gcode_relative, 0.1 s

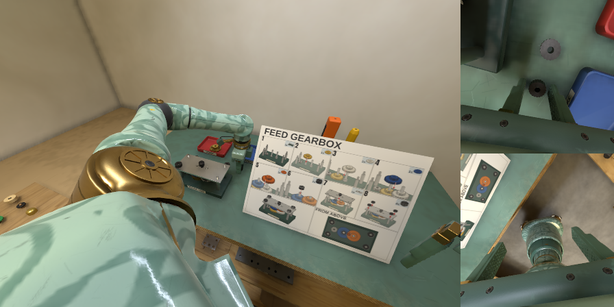R 411 -26 249, 0 0 -100, 0 -100 0, 110. L 421 528 15, 0 1 -100, 72 69 0, 38. Base. Head 62 39. Camera 132 76 524, 37 69 -63, 88 -47 0

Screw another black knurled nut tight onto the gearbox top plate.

T2 G91 G1 X0.0 Y0.0 Z0.0 A0.0 B0.0 C0.0 S0.1
